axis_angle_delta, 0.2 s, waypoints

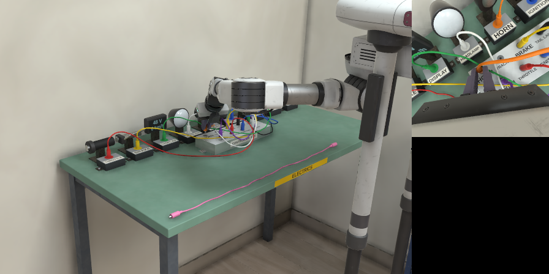R 815 92 85, 53 -21 -82, -38 -93 0, 12. Base. Camera -478 1283 732, 68 -63 -37, -67 -74 1

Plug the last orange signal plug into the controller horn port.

position: 0.1 -0.1 -0.8; gripper: 0.0
base: 0.0 0.0 0.0
